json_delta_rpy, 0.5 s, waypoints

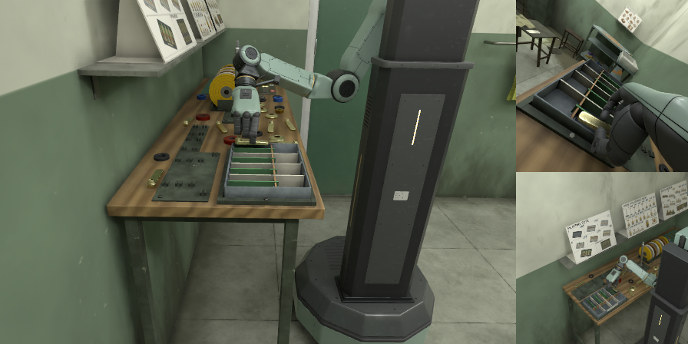R -187 490 43, -7 0 -100, -100 1 7, 7, tips 22 36 129, 26 71 132, 8 54 77, -14 52 68. Base. Camera -1164 485 407, 90 -2 -43, -1 -100 2

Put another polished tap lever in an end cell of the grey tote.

{"arm": {"position": {"x": -1.0, "y": 0.0, "z": -7.0}, "rotation": {"roll": 0.0, "pitch": 0.0, "yaw": -0.5}, "grip": 0.00, "thumb": {"thumb_x": 1.2, "thumb_y": 12.9, "thumb_z": -6.0}, "index": {"index_x": 1.3, "index_y": -12.6, "index_z": -7.1}, "middle": {"middle_x": 0.0, "middle_y": 0.5, "middle_z": 0.6}, "ring": {"ring_x": 0.0, "ring_y": 0.0, "ring_z": -0.1}}, "base": {"forward": 0.2, "left": 0.0, "turn_left": 0.0}}
